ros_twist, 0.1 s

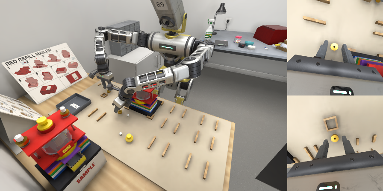R 419 -289 868, 0 0 -100, 1 -100 0, 42. L 539 -88 872, 0 -47 -88, -100 -1 0, 42. Base. Camera 930 336 1398, -66 -43 -62, -52 85 -3

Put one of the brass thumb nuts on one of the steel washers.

right_twist: {linear: {x: 0.000, y: 0.000, z: 0.000}, angular: {x: 0.00, y: 0.00, z: 0.00}}
right_gripper: {position: 0.042}
left_twist: {linear: {x: -0.004, y: 0.001, z: -0.034}, angular: {x: 0.00, y: 0.00, z: 0.00}}
left_gripper: {position: 0.042}
cmd_vel: {linear: {x: 0.000, y: 0.000}, angular: {z: 0.00}}
